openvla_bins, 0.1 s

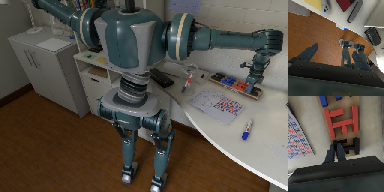R 627 -32 1123, 6 78 63, 72 -47 51, 10. L -247 -427 1185, 5 78 63, 92 20 -33, 110. Base. Camera 756, -5 -78 -63

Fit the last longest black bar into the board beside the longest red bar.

128 128 128 128 128 128 1 128 128 128 128 128 128 255 128 128 128
